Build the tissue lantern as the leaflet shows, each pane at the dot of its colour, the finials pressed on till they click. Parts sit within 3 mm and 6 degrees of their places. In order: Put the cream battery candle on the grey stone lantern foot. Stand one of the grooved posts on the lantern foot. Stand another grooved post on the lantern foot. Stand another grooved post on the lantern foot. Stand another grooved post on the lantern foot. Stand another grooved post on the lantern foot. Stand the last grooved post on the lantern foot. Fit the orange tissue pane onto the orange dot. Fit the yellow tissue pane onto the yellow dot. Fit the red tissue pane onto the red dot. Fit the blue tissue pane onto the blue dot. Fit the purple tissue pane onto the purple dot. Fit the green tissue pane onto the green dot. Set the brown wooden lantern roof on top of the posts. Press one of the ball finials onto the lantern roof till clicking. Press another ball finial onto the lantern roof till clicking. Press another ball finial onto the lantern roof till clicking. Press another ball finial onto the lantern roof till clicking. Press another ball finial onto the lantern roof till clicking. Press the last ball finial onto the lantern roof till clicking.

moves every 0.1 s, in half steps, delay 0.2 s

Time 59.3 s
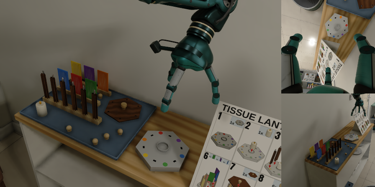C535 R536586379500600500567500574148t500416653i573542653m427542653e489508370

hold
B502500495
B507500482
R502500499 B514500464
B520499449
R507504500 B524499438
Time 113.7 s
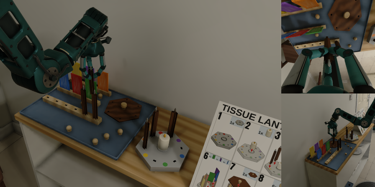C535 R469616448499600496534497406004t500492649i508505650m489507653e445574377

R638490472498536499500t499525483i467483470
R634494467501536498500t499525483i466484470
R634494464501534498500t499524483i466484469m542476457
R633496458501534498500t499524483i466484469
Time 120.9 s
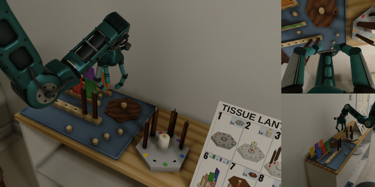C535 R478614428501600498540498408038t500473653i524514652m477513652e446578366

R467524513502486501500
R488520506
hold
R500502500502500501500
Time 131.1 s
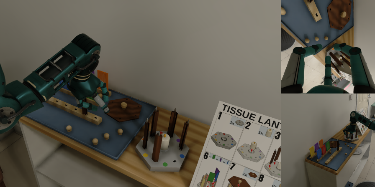C535 R475625413539589523592460499038t500472652i523513652m476514653e430581348

R446468580499584544500
R451476573497578540500
R460486565498568532500
R472500546499550522500
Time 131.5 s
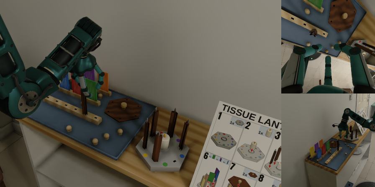C535 R462619428517598506582489444038t500472652i523513652m476514653e436580360

R484512528500530513500
R493514512501514506500
hold
hold
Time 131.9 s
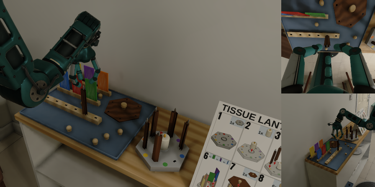C535 R455619438500600500555500417038t500472652i523513652m476514653e438579366

R500500500
hold
hold
R502522501
R504546501t500502500i498499500m503499500
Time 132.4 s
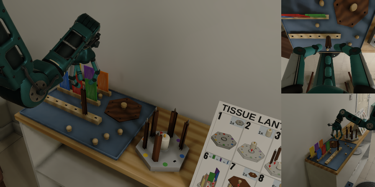C535 R455619439500600500555500416038t500472652i523513652m476514653e438579366

R503558500t500504500i496498500m504497500
R500556500t500504500
R500544500t500504500i496497500m505497500
R500528500t500504500i496497500m505497500
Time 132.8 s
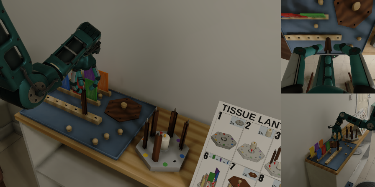C535 R455627439500600500555500416035t500474652i522513652m478513653e437579365

R500514500t500504500i496497500
Rt500504500i496497500m505497500
Rt500504500i495497500m505497500
Rt500504500m505497500
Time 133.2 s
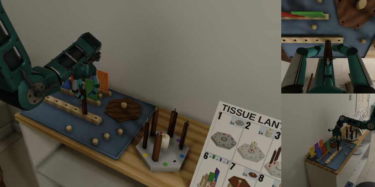C535 R455634439500600500555500416022t500480652i517510653m484509653e437579364

Rt500504501i495497500m505497500
Rt500504501i495497500m505497500
Rt500505500i499500499m501499499
Rt500502499i498499499m503498499
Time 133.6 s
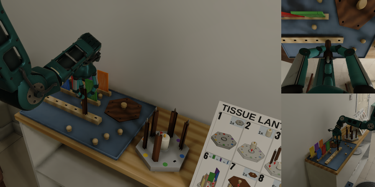C535 R455634439500600500555500416013t500484652i513507653m488507653e437579364

Rt500514492i482490488m519489487
Rt500525483i467481474m533481472
R500496500t500533476i460477461m541477459
R500476500t500531478i462478463
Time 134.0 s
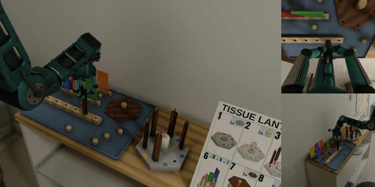C535 R455634439500600500555500416009t500487652i511506652m489506653e437579364

R502454497501496498500t500524484i468482472m536479468
R518440483503482492500t500524484i468482470m539478465
R536438462505466486500t500526481i465481465m542476459
R556450440509442472500i464481465
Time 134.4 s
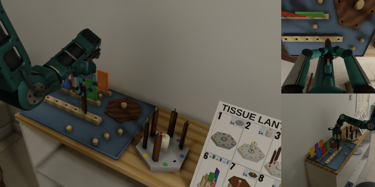C535 R456627438501600501557500418004t500491650i507504651m488507653e437579364

R567466423513422457500i464481465
R565480419512416449500i464481465m542476458
R560486425509418442500i464482465
R555490431505422441500i464482466
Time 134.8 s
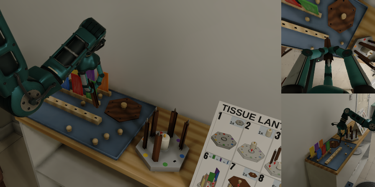C535 R467618427519598512583491445004t500492650i507504651m489507653e436580358

R553490437499426439500i464482466
R551488443492428441500t499525482i464482466
R553486447485428441500t499525482i464483466
R555480451475428443500t499525482i464483466m542476457
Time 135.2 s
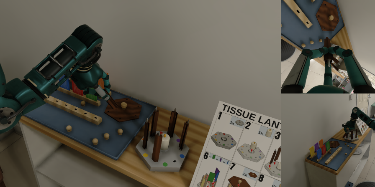C535 R480615413544582536589454496004t500492650i507504651m489507653e428581346

R557476453469428446500t499525482i463483466
R560472458462426451500t499525482i463483466
R563468460457426457500t499525483i463484466
R568466464451428462500t499525483i463484466
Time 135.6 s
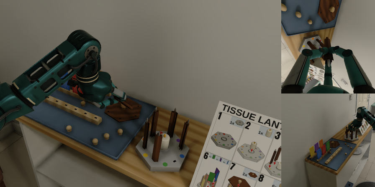C535 R492610403551568552552427545004t500492650i507504651m489507653e423581342

R570468468447428467500t499525483i463484466m543476456
R575474472445424473500t499525483i463484466m543476456
R579480475443420479500t499524483i463484466m543476456
R579494480441418485500t499524483i463485466m543476455
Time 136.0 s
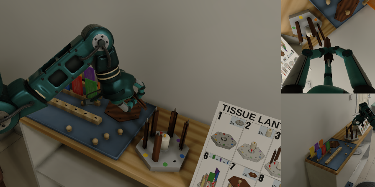C535 R505603395541573554496442581004t500492650i507504651m489507653e431581348

R576508483442414491500t499524483i463485466m543476455
R574526486444412495500t499524483i463485466m543476455
R572540485448412498500t499524484i463485467m543476455
R571558484453408502500t498524484i463485467m543476455
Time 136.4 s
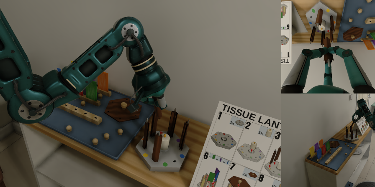C535 R521602390519590539439480577004t500492650i507504651m489507653e447579356

R570574481462408504500t498524484i463485467m543476455
R560582478475424503500t498523484i463486466m543476454
R547582478487442500500t498523484i463486467m543476454
R528566486496466499500t498523485i463486467m543476454
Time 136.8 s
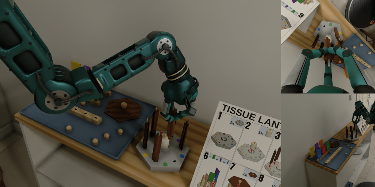C535 R536614386499599512403496525004t500492650i507504651m489507653e460575359

R512546494501486498500t498523485i463486467m543476454
R501524498501496498500t498523485i463486467m543476454
R498508499t498523485i463486467m543476453
Rt498523485i463487467m543476453
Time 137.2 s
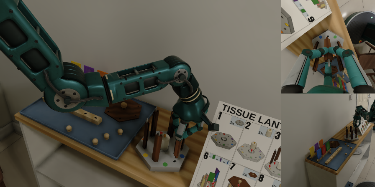C535 R543628382495600506400496497004t500491650i507504651m489507653e465573358

Rt498522485i463487467m543476453
Rt498522485i463487467m544476453
Rt498522486i463487468m544476453
Rt498522486i463487468m544476453
Rt498522486i463487468m544476453
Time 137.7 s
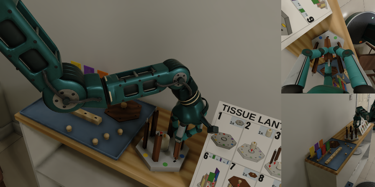C535 R543629382496600506400496496004t500491650i507504651m489507653e464573358

Rt498522486i463488468m544476452
Rt498522486i463488468m544476452
Rt498521486i463488468m544476452
R502502501499500504500t498521487i463488469m544476452
R503504500497500508500t498521487i463488469m544476452
R503506500498500506500t498521487i463488469m544476452
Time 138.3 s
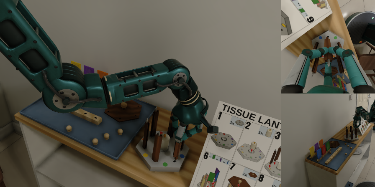C535 R543629382496600506400496496004t500491650i507504651m489507653e464573358

R502508501t498521487i463489469m544476451
R500510500t498521487i463489469m544476451
R500510500t498520487i463489469m544476451
R498510499t498520487i463489469m544476451
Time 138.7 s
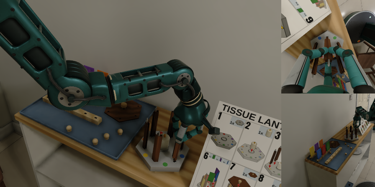C535 R543631382492600505400492497004t500491650i507504651m489507653e467572359

R500510500t498520487i463489469m544476450
R500512500t498520487i463490469m544476450
R500512500t497520487i463490469m544476450
R500512500t497520488i463490470m544476450
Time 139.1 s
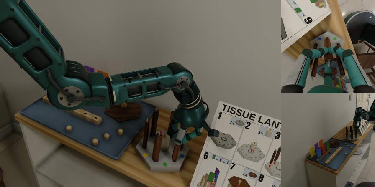C535 R543633382492600505400492496004t500491650i507504651m489507653e467572359

R500510500t497519488i463490470m544476450
R499508502t497519488i463490470m544476450
Rt497519488i463491470m544476450
Rt497519488i463491470m544476450
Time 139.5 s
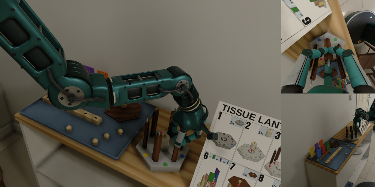C535 R543635382492600505400492496004t500491650i507504651m489507653e467571359

Rt497519488i463491470m544476449
R500504500t498518489i464490471m543477455
Rt499509495i482493489m526487482
R500502500t500499500i499500500m501500500
Ri501500500m499500500
Rt500498500i501501500m499500500
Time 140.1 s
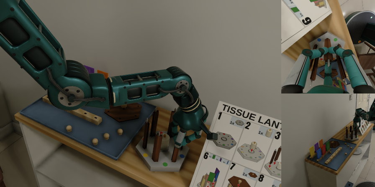C535 R543635382492600505400493496004t500491650i508504651m488507653e467571359

Rt500498500i502501499m500500499
Rt500497500i503501500m499501499
R499486502t500488501i510506500m493504498
R499462502t500486501i514508501m489506498
R498428503498498499500t500489501i511506501m492505499
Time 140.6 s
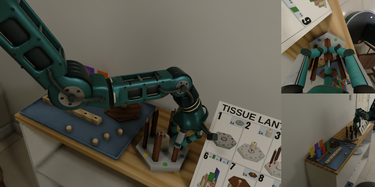C535 R543636382492600505400492497012t500487650i511506651m485508653e467572359

R495398506498498496500t500497501i503502501m499501500
R482392524498492493500t500503500i496497499m504497499
R465408549496484492500t500515495i481489491m519489492
R448436578496476495500t500503501i497499501m502499501
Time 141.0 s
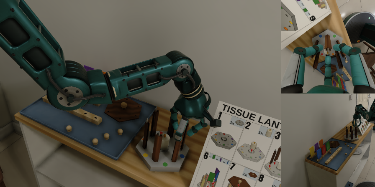C535 R542621383494600504400494496035t500475652i522513652m477513652e466572359

R434462603497470498500t500501500i499499500m501499500
R425486614496466499500t500509496i489494494m511494494
R423504617496464502500t500498501i504502502m497502502
R424514616498464503500
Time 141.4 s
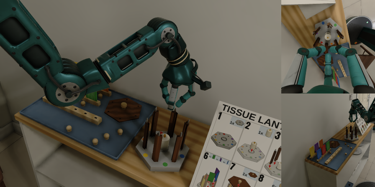C535 R532606398499600501402499479018t500482651i514508651m485509650e462573365

R422518614500464503500
R421520613500464503500
R419522612502466501500
R418524611502466501500
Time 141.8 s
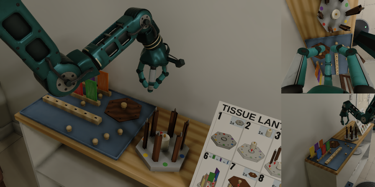C535 R513609426498600498413497451022t500480652i516510652m483510652e455572375

R416526609502468501500
R416526609502468501500
R416526607503468500500
R412526604504470498500
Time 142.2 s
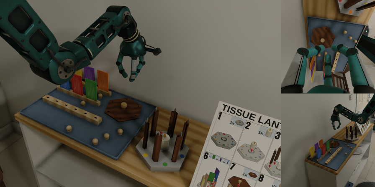C535 R497614448498600497426497433024t500480652i517510652m482510652e451570383

R412528601506470499500
R418530593507472498500
R429530579507476498500
R449530554507484498500
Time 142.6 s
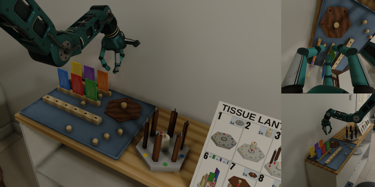C535 R478620470500600498443498418024t500480652i517510652m482510652e446565395

R472528529506492499500
R491520511
R500508503
hold
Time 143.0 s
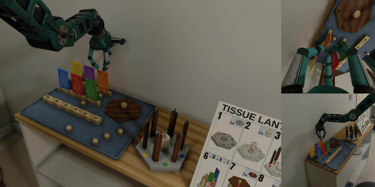C535 R466627483501600501455502411024t500480652i517510652m482510652e442559403

R501500498
hold
hold
R500502500
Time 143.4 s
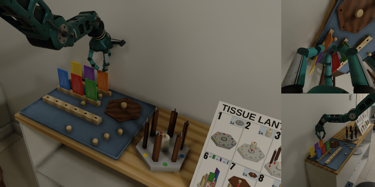C535 R466628483501600502454502411024t500480652i517510652m482510652e442559403

R501514498
R502526497t500503500i498499500m502499500
R502528497t500505500i496498500m504498500
R500522500
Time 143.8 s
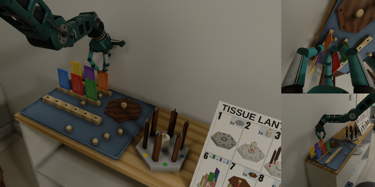C535 R467630483501600502454502411024t500480652i517510652m482510652e443558403

R500512500t500505500i496497500m504498500
Rt500505500i496497500m504498500
Rt500505500i496497500m504498500
Rt500505500i495497500m504497500
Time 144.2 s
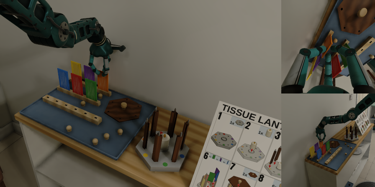C535 R467634483501600502454502411015t500485652i514508652m486508652e443558404

Rt500500499i499500500m505497500
Rt500499500m505497500
Rm506497499
Rt500510496i490494494m508495494
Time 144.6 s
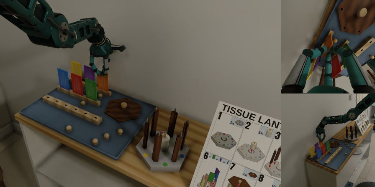C535 R467633483501600502454502411008t500488653i511506653m489506653e443558404

R500498500t500523487i474485482m523487482
R500482500t500533477i464479467m533481467
R501464498t500535473i465480465m535480464
R510442487499504502500t500534475i465480464m535480463
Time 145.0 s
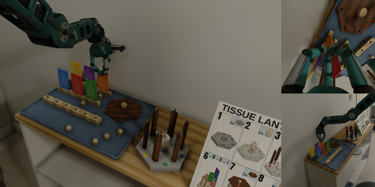C535 R467633483501600502454502411001t500488653i507504651m494504651e443558404

R522426474499512502500
R543424447496526502500
R561428421493538502500
R572438406493548502500
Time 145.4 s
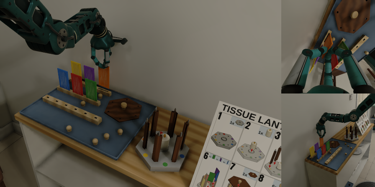C535 R470620479501600502449502414000t500489652i505503650m495503650e444563398

R576446402493554502500
R575452399494558501500
R575456396496560499500
R572458394497562500500
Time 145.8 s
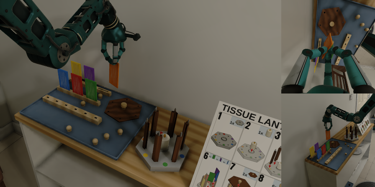C535 R485607459499600498422498438000t500489652i505503650m495503650e448568389

R572458394497564500500
R571460391498568499500
R570462390497570498500
R567466390498570496500
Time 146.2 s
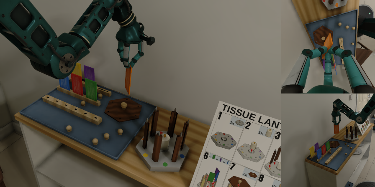C535 R500597436498600499402498479000t500489652i505503650m495503650e453569383

R564472398499568494500
R552484409498560496500
R542496429498548496500
R526512457498530496500
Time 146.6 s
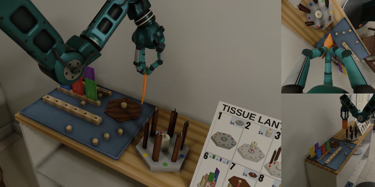C535 R513591416500600500403500524000t500489652i505503650m495503650e458569379

R510522480498514499500
R502516494498504499500
hold
hold
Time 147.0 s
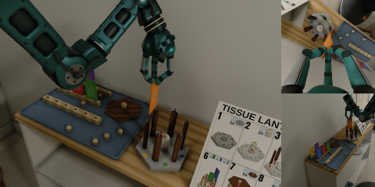C535 R519593405501600499412502547000t500489652i505503650m495503650e460570376

hold
hold
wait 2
R502502501499500502500
R503506500499502504500
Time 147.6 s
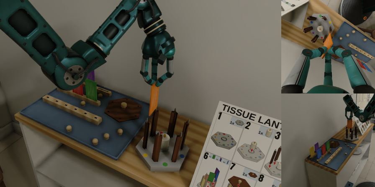C535 R519594405502600499412502547000t500489652i505503650m495503650e460570376

R503508500500502507500
R503510500
R500512500
R498512499
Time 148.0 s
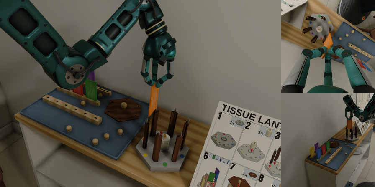C535 R519595405499600498412500548000t500489652i505503650m495503650e461569376

R500510500
R500510500
R500512500
R500512500
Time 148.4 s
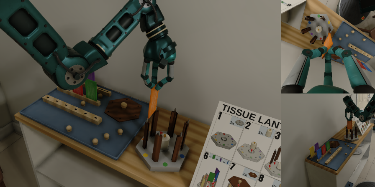C535 R519598405498600498412499548000t500489652i505503650m495503650e461570375

R500512500
R500512500
R500510500
hold
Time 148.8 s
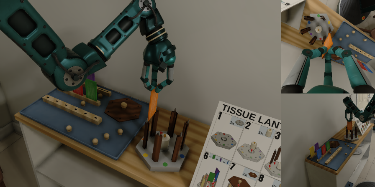C535 R519600405498600498412499547000t500489652i505503650m495503650e460570375

hold
hold
R500514500
R500534500
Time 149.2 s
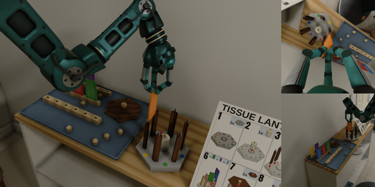C535 R519601405498600498412499548000t500489652i505503650m495503650e460571374

R498556499
R500570500
R500578500
R500576500
